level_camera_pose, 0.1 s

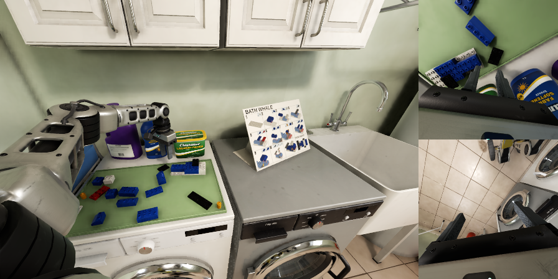R 377 245 -70, 0 100 0, -81 0 59, 110. L -196 396 582, 0 100 0, -80 0 60, 35. Base. Head 36 29. Camera 1332, 0 48 88, 100 0 0
R594561233500600500419500559110 L451599395500600500420500560035 B500500500 E500500

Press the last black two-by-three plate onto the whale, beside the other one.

L447603395500600500425500566035
